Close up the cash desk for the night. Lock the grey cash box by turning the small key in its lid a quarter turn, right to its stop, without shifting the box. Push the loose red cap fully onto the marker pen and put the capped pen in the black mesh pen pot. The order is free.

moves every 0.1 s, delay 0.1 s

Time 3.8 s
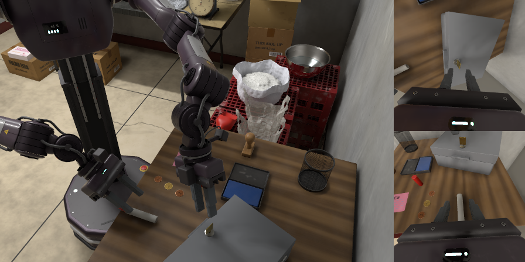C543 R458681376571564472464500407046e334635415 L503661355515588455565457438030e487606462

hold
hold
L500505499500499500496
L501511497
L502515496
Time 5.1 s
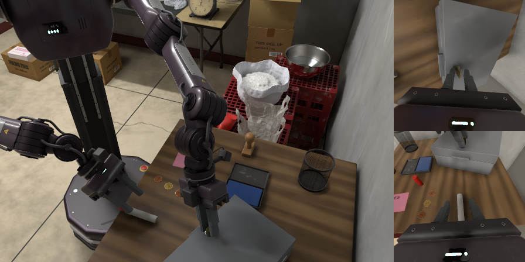C543 R458681376571564472464500407046e334635415 L505672350515588456565457437022e476603455

L499499505500503499496e501503500
L499498504500504498500e499502500
L499498504501506496496e498501499
L499498504502512494500e499503500
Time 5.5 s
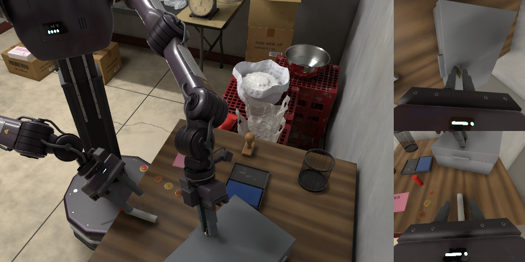C543 R458681376571564472464500407046e334635415 L504672350515588456561457434014e477605456

L499498504502518491497
L500498504503525487500
L500498504505531484500e496497497
L499498503505534482500e496499498
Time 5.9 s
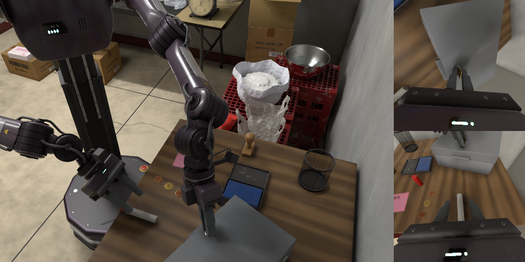C543 R458681375571564472464500407046e334635415 L504672350515589456535454418011e478606456

L499499503505536481500e497498498
L499500502506538481500e496501498
L499500502506538481497
L499501502505535482500e495498498
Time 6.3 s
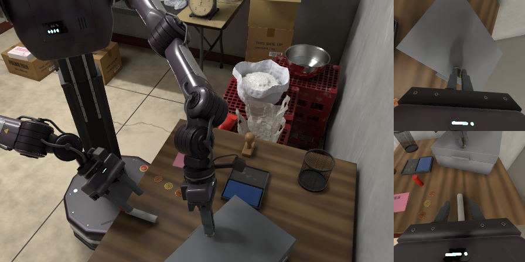C543 R458681376571564472464500407046e334635415 L505671350515589456474461412009e478607457

L499502502504531484500e497500499
L499502502504525487500e497502499
L499501502503518491500
L499501503501510495497
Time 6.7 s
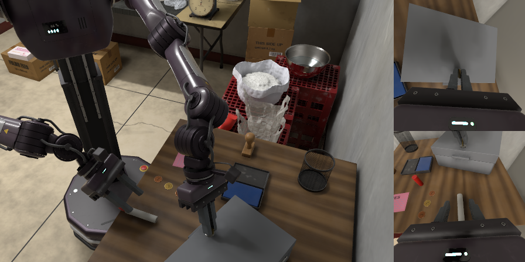C543 R458681376571564472464500407046e334635415 L505672350516588456429479433006e478607457

hold
hold
hold
L498501502
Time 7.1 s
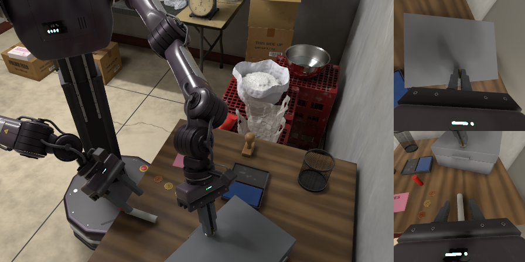C543 R458681376571564472464500407046e334635415 L505672350516588456423484438006e478607457

hold
hold
hold
L499499503500500500500
hold
